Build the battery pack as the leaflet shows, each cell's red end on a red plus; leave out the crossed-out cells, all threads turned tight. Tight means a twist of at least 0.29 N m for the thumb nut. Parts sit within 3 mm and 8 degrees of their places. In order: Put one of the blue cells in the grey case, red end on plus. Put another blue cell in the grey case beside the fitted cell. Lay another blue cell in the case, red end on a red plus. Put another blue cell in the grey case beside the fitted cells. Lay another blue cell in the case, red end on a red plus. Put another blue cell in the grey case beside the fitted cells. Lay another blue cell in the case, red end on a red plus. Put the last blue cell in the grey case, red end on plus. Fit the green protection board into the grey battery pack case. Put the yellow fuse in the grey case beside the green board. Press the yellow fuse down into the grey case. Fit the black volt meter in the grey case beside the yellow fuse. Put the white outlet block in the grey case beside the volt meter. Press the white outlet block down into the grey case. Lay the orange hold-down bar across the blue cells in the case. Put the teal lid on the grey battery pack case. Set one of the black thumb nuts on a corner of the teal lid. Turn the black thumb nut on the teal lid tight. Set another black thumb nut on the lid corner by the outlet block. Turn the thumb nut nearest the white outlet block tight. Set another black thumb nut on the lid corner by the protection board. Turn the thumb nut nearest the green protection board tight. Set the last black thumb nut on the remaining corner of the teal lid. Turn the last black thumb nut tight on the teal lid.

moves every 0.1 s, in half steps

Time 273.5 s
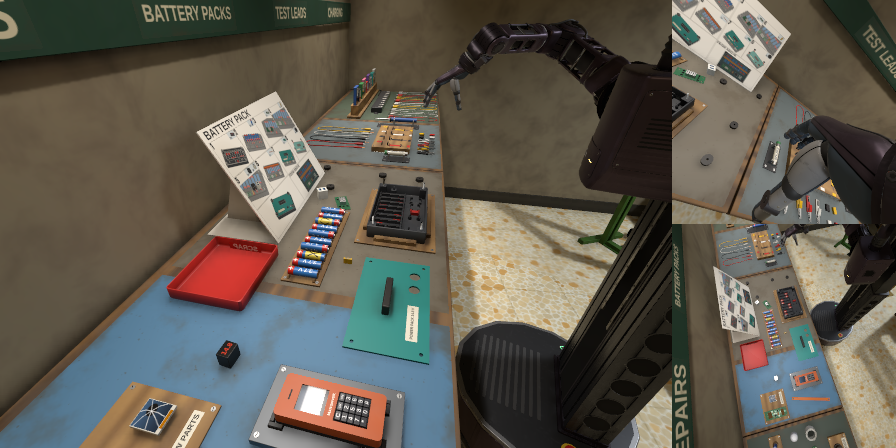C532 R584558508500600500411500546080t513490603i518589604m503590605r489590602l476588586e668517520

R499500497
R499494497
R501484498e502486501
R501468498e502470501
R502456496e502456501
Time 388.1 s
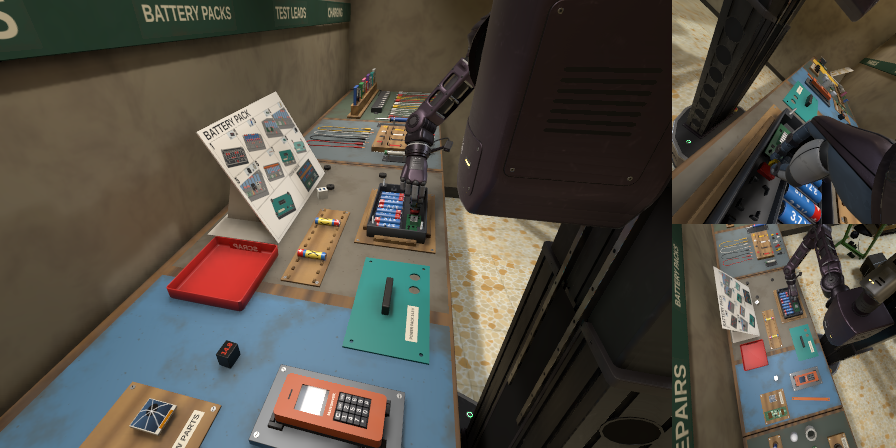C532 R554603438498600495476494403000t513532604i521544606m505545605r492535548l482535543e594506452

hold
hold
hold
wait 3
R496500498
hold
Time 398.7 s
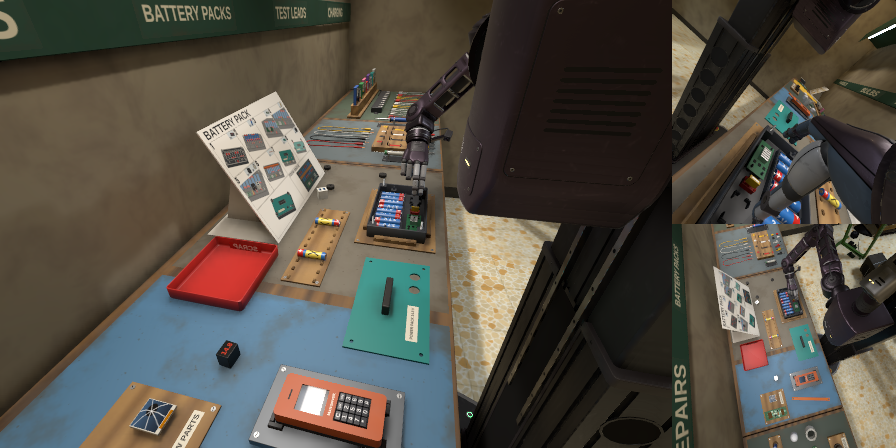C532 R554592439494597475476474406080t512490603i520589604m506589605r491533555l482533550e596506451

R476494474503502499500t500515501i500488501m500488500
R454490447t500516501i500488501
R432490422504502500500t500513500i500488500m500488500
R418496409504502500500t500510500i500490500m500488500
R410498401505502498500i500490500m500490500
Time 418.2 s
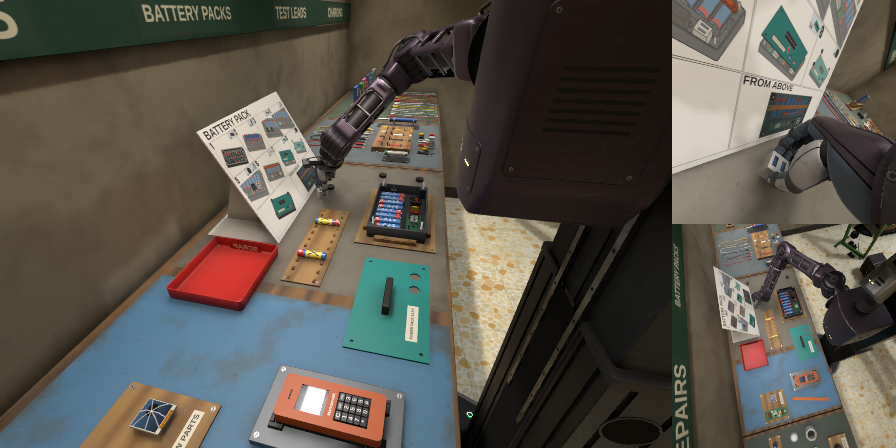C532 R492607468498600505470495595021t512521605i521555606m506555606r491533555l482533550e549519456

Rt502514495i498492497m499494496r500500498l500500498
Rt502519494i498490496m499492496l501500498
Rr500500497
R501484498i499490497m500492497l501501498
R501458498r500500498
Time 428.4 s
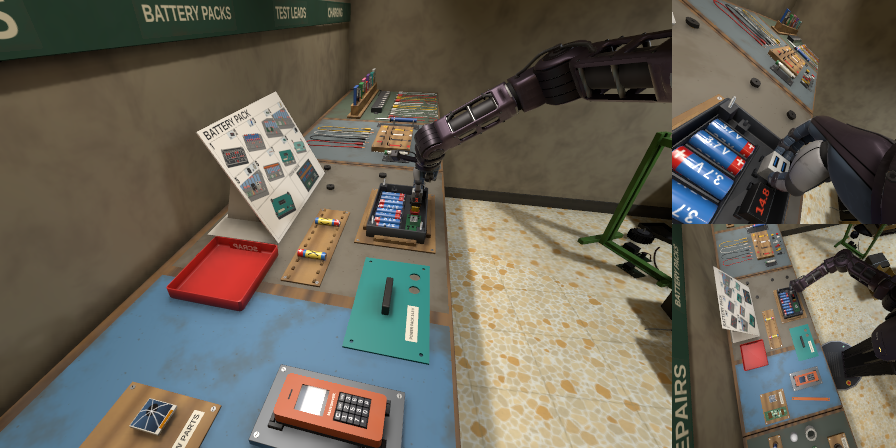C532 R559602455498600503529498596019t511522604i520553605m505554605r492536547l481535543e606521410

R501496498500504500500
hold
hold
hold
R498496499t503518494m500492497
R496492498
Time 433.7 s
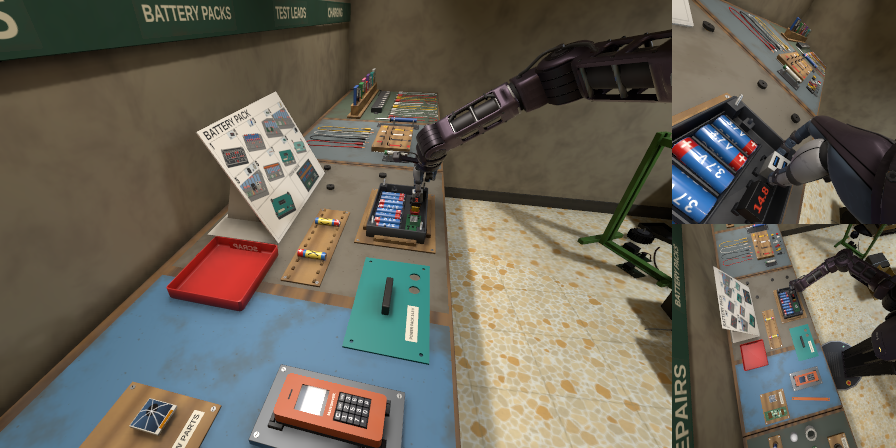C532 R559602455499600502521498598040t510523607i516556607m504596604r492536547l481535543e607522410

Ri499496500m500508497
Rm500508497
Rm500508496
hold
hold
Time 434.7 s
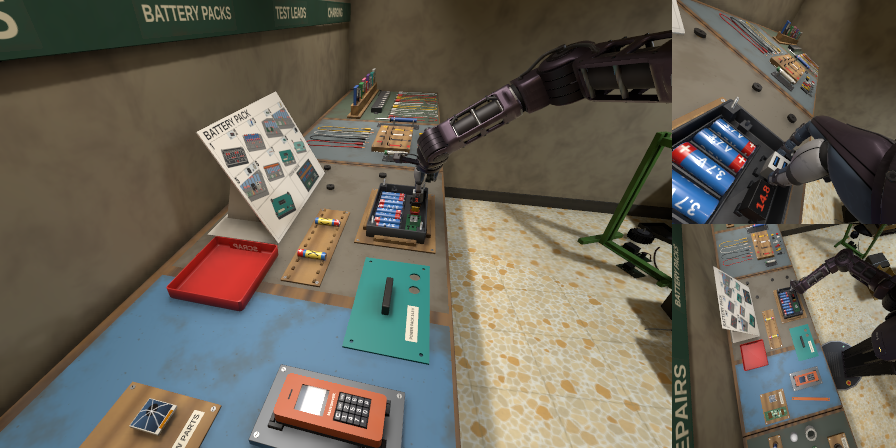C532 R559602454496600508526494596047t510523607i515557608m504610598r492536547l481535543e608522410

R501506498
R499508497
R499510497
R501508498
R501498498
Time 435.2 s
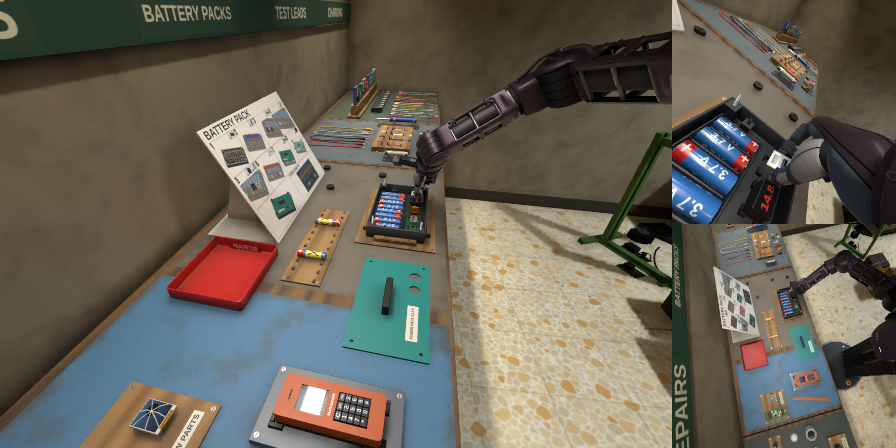C532 R558604455496600508526493596047t512524607i515557608m504610598r492536547l481535543e607523410

hold
hold
hold
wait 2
R502498496
R502496496501500503500
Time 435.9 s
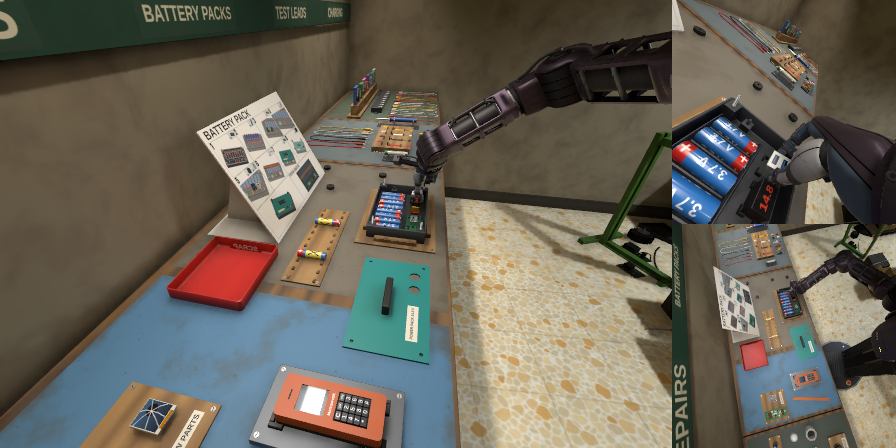C532 R559603455496600508526493596047t511524607i515557608m504610598r492536547l481535543e607523410

R502494496
R503494497504500511500
R503494497505500518500
R505496498505500522500
R503498497505500524500
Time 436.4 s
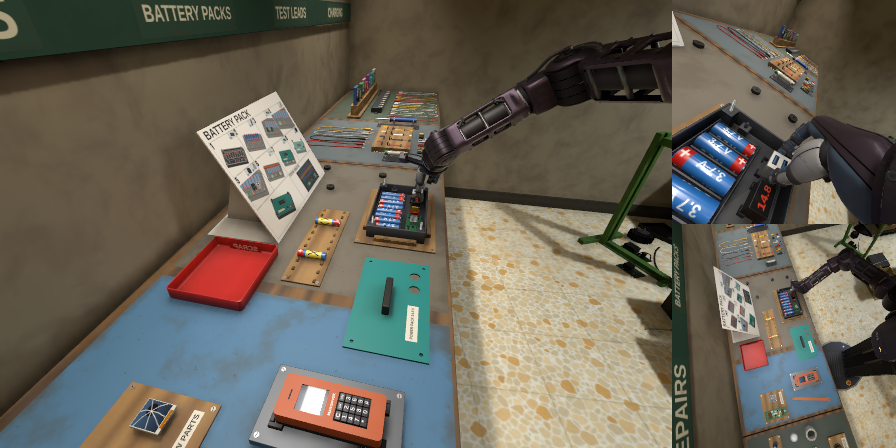C532 R559602454485598511527493596047t511524607i515557608m504610598r492536547l481535543e612522410

R503498497505500518500
hold
hold
hold
R496500498502494501500
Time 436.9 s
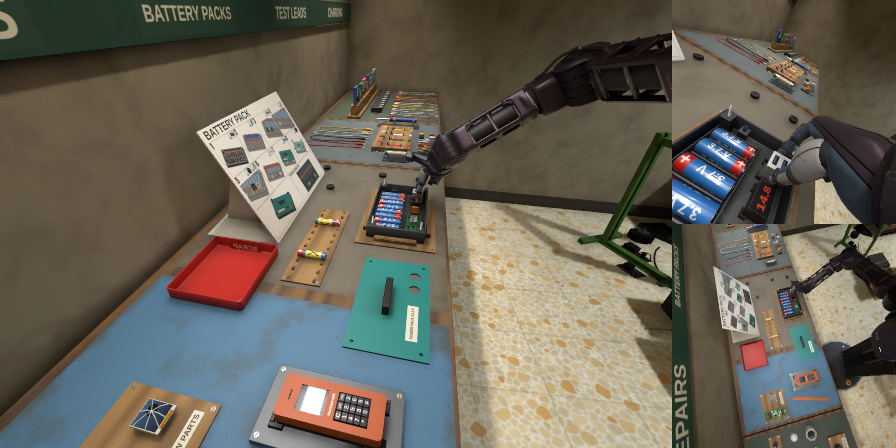C532 R559602454478597513527493596047t511524607i515557608m504610598r492536547l481535543e615522410

R496500498504488502500
R499500497504490500500
hold
hold
hold
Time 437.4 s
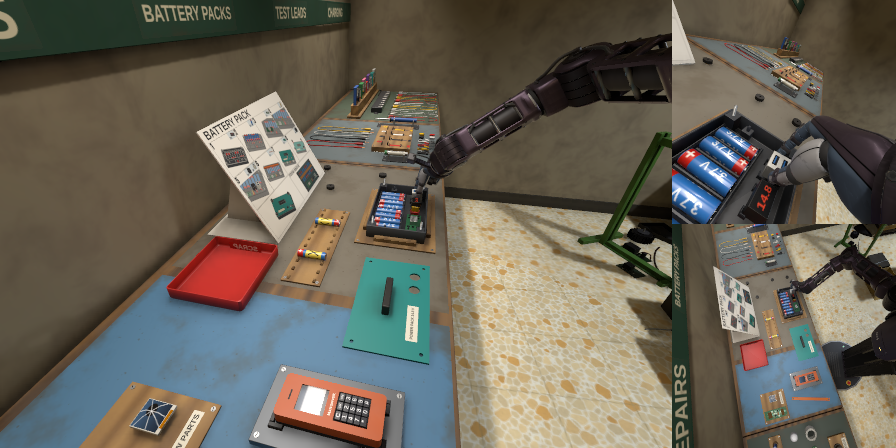C532 R559603454477596514522491597047t511524607i515557608m504610598r492536547l481535543e616522410

R501500498
R503500499
R503502499
R501504498
R501506498
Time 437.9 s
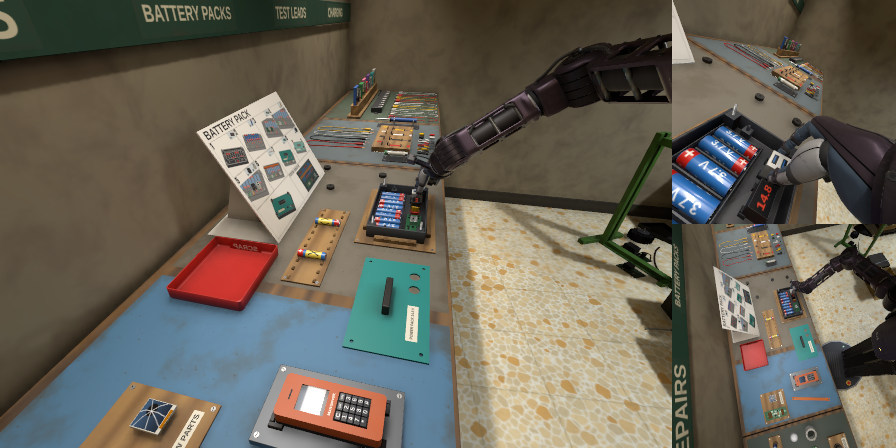C532 R559603455477596514522491597047t511524607i515557608m504610598r492536547l481535543e616523410

R501508498
R501510498
R501496498
Rm500503498
hold
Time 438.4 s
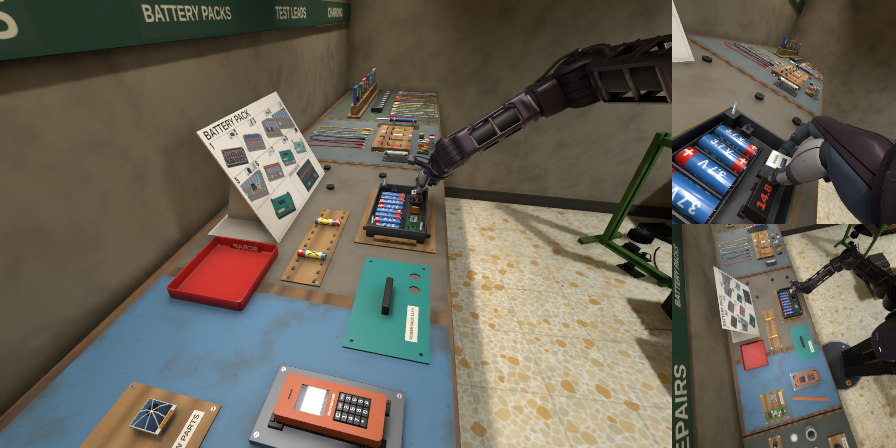C532 R559603455477596514522491597048t512524607i515557608m504611597r492536547l481535543e616523410

Ri499496499m500503499
hold
Rm500501500
Rm500502500
R498498499
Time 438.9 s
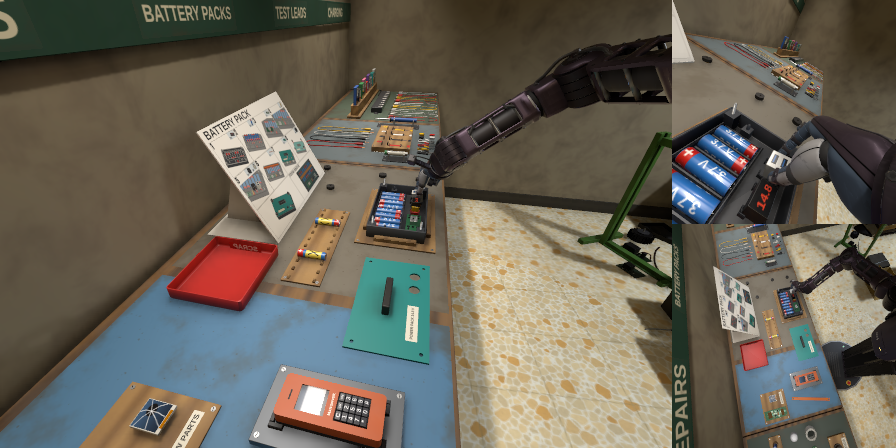C532 R559603455477596514522491597049t511524607i513557608m504615597r492536547l481535543e616523410

R496498498
R494498499
hold
R498500499
R501502498
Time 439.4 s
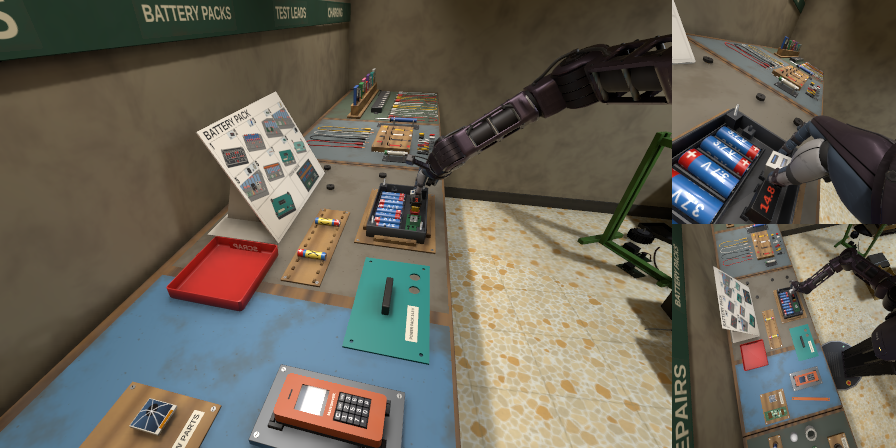C532 R558604455477596514522491597050t511524607i513557608m504615597r492536547l481535543e615523410

R501504498
hold
hold
Rm500504497
R501500498501500507500i500496499
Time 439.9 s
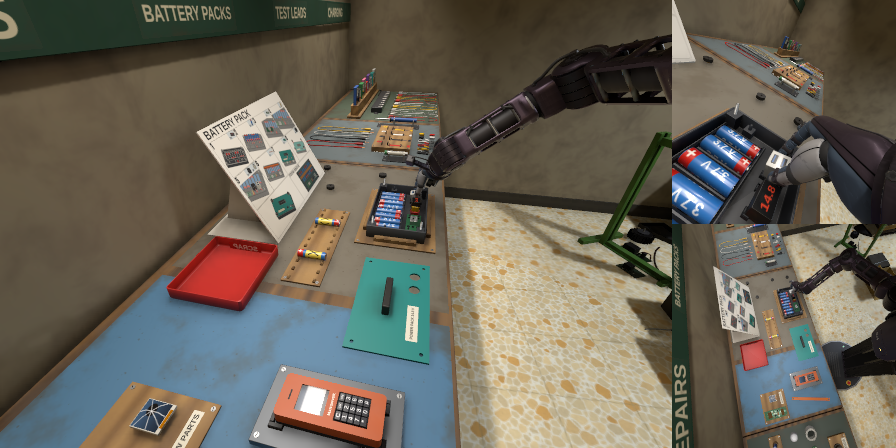C532 R558604455477596514522491597051t511524607i513557607m504618595r492536547l481535543e615523410

R503500497503500512500i499496499
R506500496504500515500
R506502496504500515500i500496500
R506502496503500512500
R506500496
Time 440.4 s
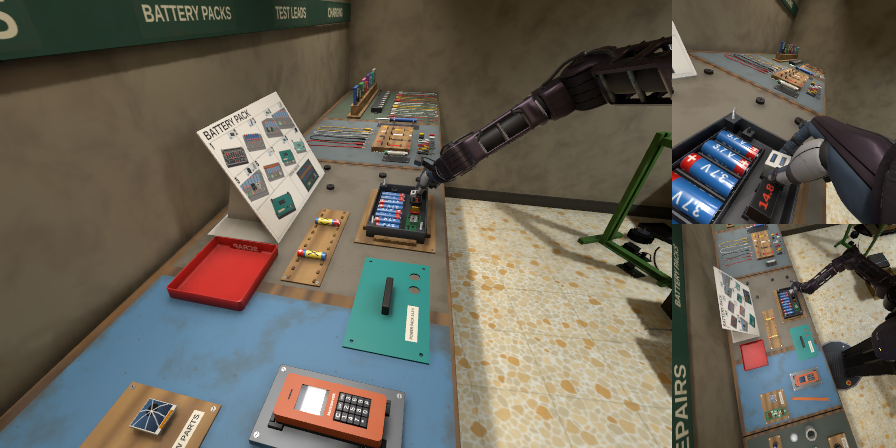C532 R559604454465592517523491597051t512525607i513558608m504619594r492536547l481535543e619524409

R503500497501500503500
hold
hold
Rt498497500i500505500
Rt499501499i502504500
Rt498500499
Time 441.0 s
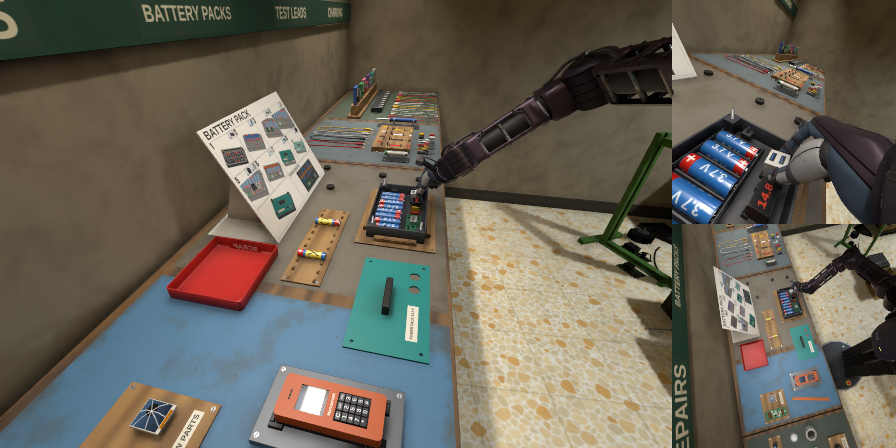C532 R559604454464592517523491597052t513525607i513561608m504619594r492536547l481535543e620524409

Rt498501499i502504500
Rt499504499
Rt500508498i500503499
Rt501511498
Rt501512497
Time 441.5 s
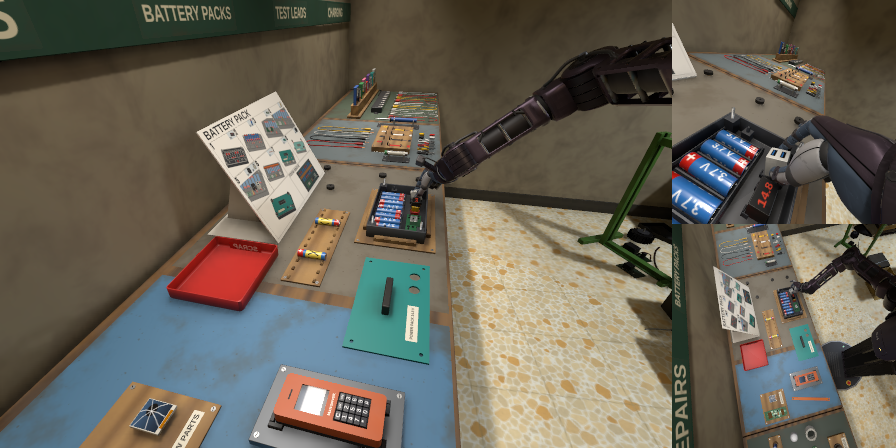C532 R559604454465592517523491597050t512530605i515566607m504619594r492536547l481535543e620524409

Rt501512497i499499500
Rt501510498i499497501
Rt501507498
Rt501505499i500494500
Rt501501500i501495500
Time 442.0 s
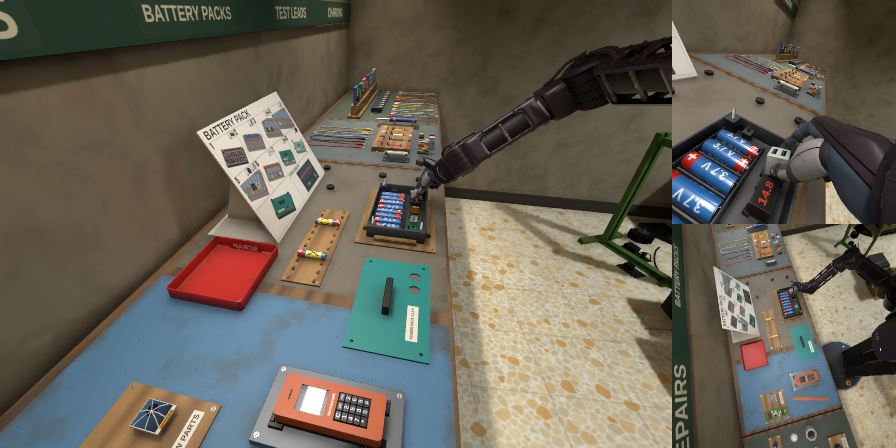C532 R559604454464592517523491597049t513532605i514567608m504619594r492536547l481535543e620524409

R502498501t501498500i501497500
R500494500
R499490497500500496500t500497500i500502499
R497484497498500490500t500499500i499503499
R495476498496500481500t501501500
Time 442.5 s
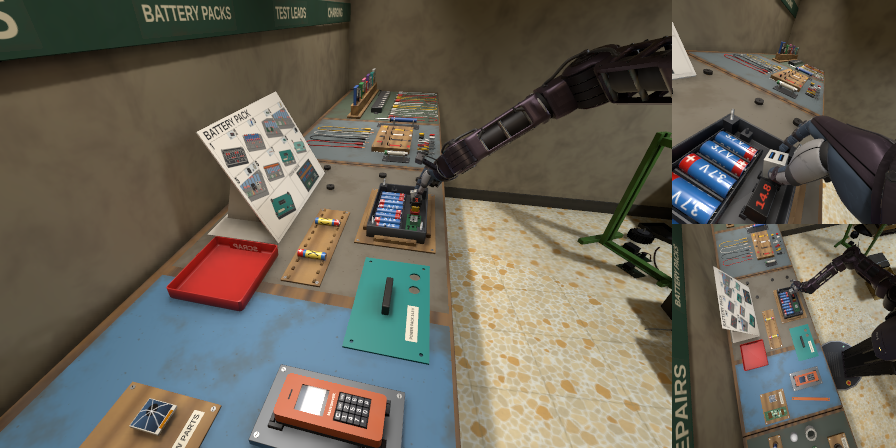C532 R559602454467593516522491597053t513527606i514567607m504619594r492536547l481535543e620523409

R494466499492500473500t501503499i501500499
R494464499492500468500t501505499i503501500
R497476501495500478500t500505499i503502500
R498490499t500504499i502502499
Rt500503499i501502499
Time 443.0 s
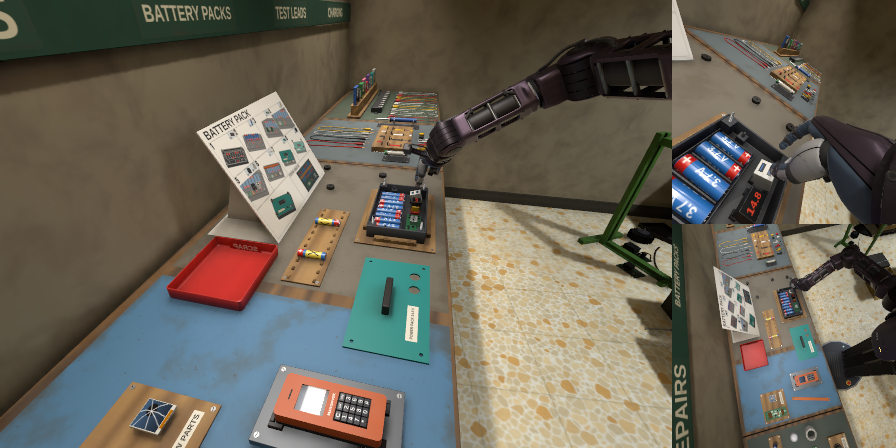C532 R559596455486598512521491597049t514533605i517569607m504619594r492536547l481535543e616520410

R501498498i501500499
R501494498500500496500t500502499i500498499
R499486497497500488500
R499486497497500488500i500499500
hold
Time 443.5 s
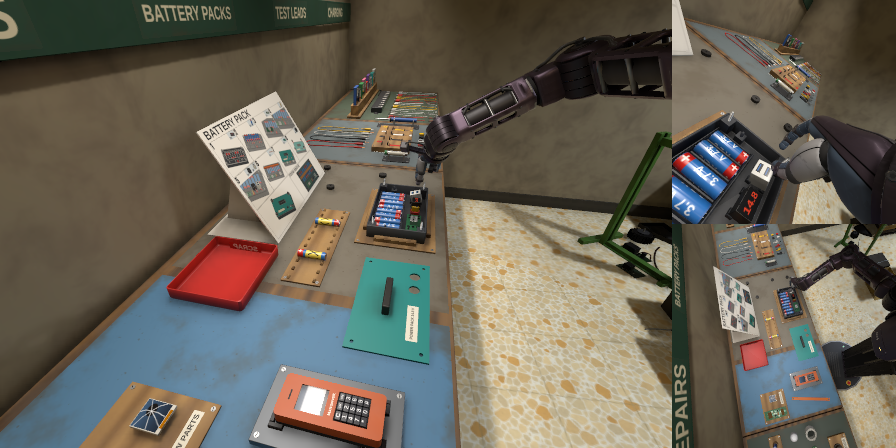C532 R559595454492599510520492598045t514536604i517567605m504619594r492536547l481535543e615519410

hold
Rt500501500
Rt506503499i500505500m500501500
R499498497t525512494i501516498m500503498r500497507l501499502
Rt536524484i503537489m500505496r499501533l501496517
